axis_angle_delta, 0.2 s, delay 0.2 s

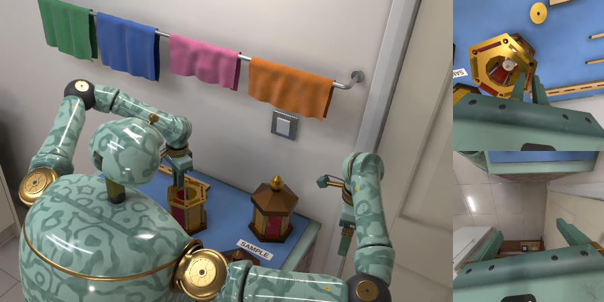R 410 -434 273, 0 -1 -100, 98 20 0, 110. L 462 126 144, 0 0 -100, 42 91 0, 16. Base. Camera -446 -561 1119, 70 39 -60, 52 -86 4

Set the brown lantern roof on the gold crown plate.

right position: 0.0 0.0 0.0
left position: 0.0 0.0 1.0; rotation: -0.22 -0.97 0.08 0.1
base: 0.0 0.0 0.0
